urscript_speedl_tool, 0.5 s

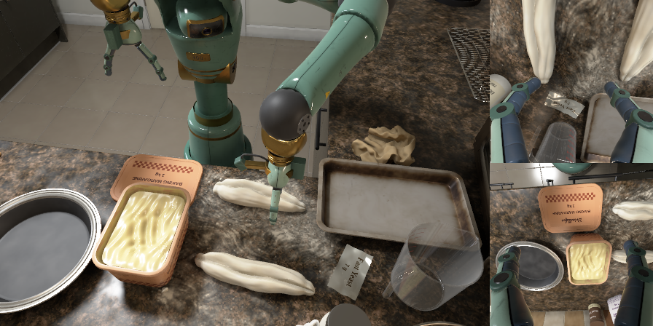R -196 349 524, 0 100 0, 99 0 -17, 83, tips 0 -50 96, 0 49 97. L 41 478 338, -3 99 -13, 20 13 97, 54, tips 0 34 97, 0 -31 98. Camera 612, -2 74 67, 100 2 0

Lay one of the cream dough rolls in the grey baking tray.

speedl(in_tool([-0.001, -0.002, 0.000, 0.00, 0.00, 0.00]), a=5) # right
rq_move(0) # right
set_thumb([0.000, 0.000, 0.000]) # right
set_index([0.000, 0.000, 0.000]) # right
speedl(in_tool([0.064, -0.113, 0.122, 0.01, 0.01, 0.10]), a=5) # left
rq_move(66) # left
set_thumb([0.000, 0.004, -0.001]) # left
set_index([0.000, -0.008, 0.000]) # left
